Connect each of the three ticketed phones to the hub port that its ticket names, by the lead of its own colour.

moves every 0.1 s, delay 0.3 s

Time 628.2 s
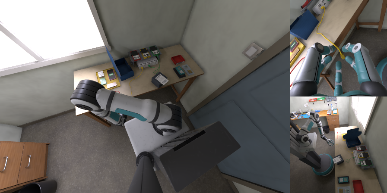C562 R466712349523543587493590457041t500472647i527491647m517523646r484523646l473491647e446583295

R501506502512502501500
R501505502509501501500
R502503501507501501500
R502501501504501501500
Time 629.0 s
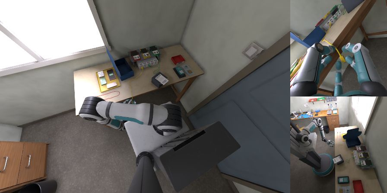C562 R466716350528514595489599489041t500472647i527491647m517523646r484523646l473491647e440606292

hold
R501499502500502500500
R502500504499504500500t500502500i498501500m499499500r500499500l502501500
R502500506498505500500t500503499i497501499m498498499r501498499l503501499
R502500506498504500500t500506498i492502497m495494498r504494498l508503497
R501500505t500501500i499500500m500500501r500501500l501500500
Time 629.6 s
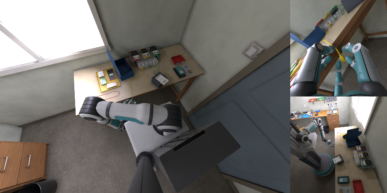C562 R466716351529514595489599489041t500472647i527491647m517523646r484523646l473491647e440606292

R501500503t500499501m500500501r500501501l498500501
Rl495499502
Rl494499502
R501499502t500502500i499500500m499498500r500499500l498500501
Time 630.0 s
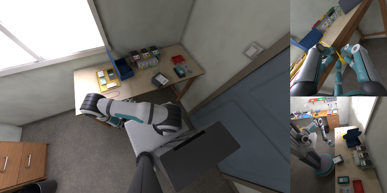C562 R467717353534516593488598487032t500476646i522493645m514520646r486520645l479493645e441605296

Rt500506500i496502500m497496500r502496500l502501501
Rm497496500
Rt500505500i496502500m497496500r503496500l502501501
Ri496501500m499499500r503496500l502501501
